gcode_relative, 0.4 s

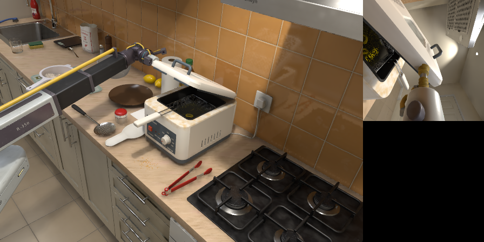R 644 518 338, 71 -70 0, 7 8 99, 0. Camera 729 -699 875, 0 83 -56, 100 3 5

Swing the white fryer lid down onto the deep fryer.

G91 G1 X-17.2 Y-16.7 Z-62.2 A11.0 B-10.7 C-1.0 S0.0
